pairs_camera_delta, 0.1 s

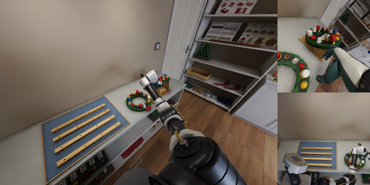R 142 -23 859, -1 77 63, 57 -51 64, 66, tips 14 6 124, 23 87 126, 6 87 126, -10 41 63, -21 38 58. Base. Camera 1473, 2 -78 -63

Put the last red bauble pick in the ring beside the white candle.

position x=+47 y=+2 z=-27 rotation rx=-0.3 ry=-0.1 rz=+0.1 grip=+1 thumb thumb_x=+0 thumb_y=+0 thumb_z=+0 index index_x=+0 index_y=+0 index_z=+0 middle middle_x=+0 middle_y=+0 middle_z=+0 ring ring_x=+0 ring_y=+0 ring_z=+2 little little_x=+0 little_y=+1 little_z=+1 | base forward=+0 left=+0 turn_left=+0.0
